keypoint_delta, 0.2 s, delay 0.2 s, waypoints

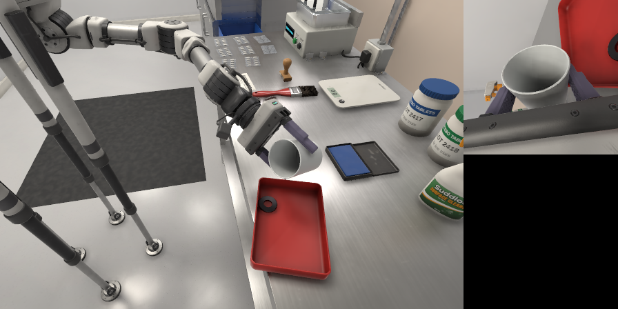R 119 365 337, 66 35 -66, -49 87 -3, 72. Camera 481, -2 71 70, 100 3 0

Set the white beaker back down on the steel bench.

R490496532503512508481480475
